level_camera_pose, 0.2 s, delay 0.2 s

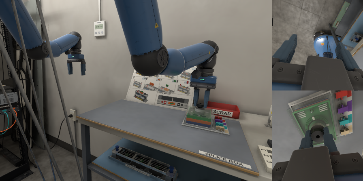R 282 169 583, 0 100 0, 83 0 -55, 29. L -392 84 941, 0 100 0, 94 0 -33, 94. Base. Camera 261, 1 20 98, 100 -3 0
R571542396500600500583500445029 L402521485500600500594500467094 B500500500

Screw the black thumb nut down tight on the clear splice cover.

R570543396500600500512500401019
